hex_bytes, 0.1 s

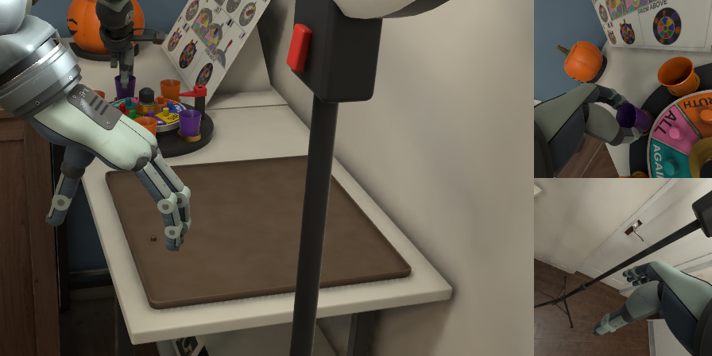R -99 351 620, 0 100 0, 100 0 -9, 81, tips 13 -10 103, 18 89 104, 3 90 105, -11 90 102. L -252 639 1716, 1 100 0, 9 0 -100, 36, tips 13 -14 104, 20 -62 105, 5 -63 105, -9 -36 47. Base. Camera 707, 3 44 90, 100 -6 0

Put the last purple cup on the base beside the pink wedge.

8008008008008008000008008008008008008008008008008008008007FB80282D8017F47F6BD6800800800800800800800800800800800800800800800
